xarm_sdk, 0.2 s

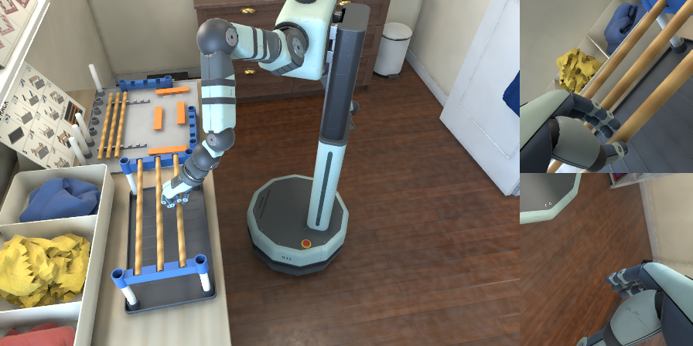R -97 -346 558, -15 -52 -84, 96 12 -25, 81, tips 13 -10 103, 18 89 104, 3 90 105, -11 90 102. L 268 624 997, 0 -1 -100, -89 -45 0, 14, tips 12 -26 104, 20 -53 106, 6 -53 106, -8 -35 47. Base. Camera -133 1213 1854, 18 -65 -74, -96 -26 0
right.set_servo_cartesian([-97.2, -346.3, 557.8, -163.5, 28.9, 105.5])
right.set_gripper_position(850)
right.move_thumb(12.5, -10.4, 103.3)
right.move_index(17.7, 89.0, 104.3)
right.move_middle(3.3, 89.6, 105.3)
right.move_ring(-10.5, 89.9, 102.2)
left.set_servo_cartesian([268.1, 624.5, 996.7, 179.8, -0.2, -63.5])
left.set_gripper_position(148)
left.move_thumb(12.4, -26.3, 104.0)
left.move_index(19.7, -52.8, 105.8)
left.move_middle(5.7, -52.9, 105.5)
left.move_ring(-8.2, -35.5, 47.3)
base.move(0.0, 0.0, 0.0)

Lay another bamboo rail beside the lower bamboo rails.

right.set_servo_cartesian([-97.2, -346.5, 557.7, -163.5, 28.8, 105.5])
left.set_servo_cartesian([270.7, 620.1, 1013.9, 179.8, -0.2, -63.5])
left.set_gripper_position(235)
left.move_thumb(12.4, -21.3, 104.0)
left.move_index(19.7, -58.8, 105.8)
left.move_middle(5.7, -57.9, 105.5)
left.move_ring(-8.2, -34.5, 49.3)
